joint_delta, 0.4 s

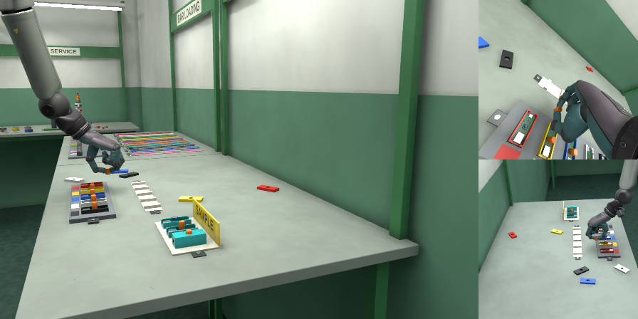R joints -61 47 4 113 64 -29 -31, 328 410 51, 4 2 -100, 90 43 5, 1, tips 18 34 106, 19 56 108, 6 45 63, -10 42 56, -22 42 51. Torso joints 746. Base. Camera 759 -671 302, -5 98 -19, 100 5 -1

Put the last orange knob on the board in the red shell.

R434527527503557442523499t502515491i504484490m500500500r500501500l500500500 B500500500
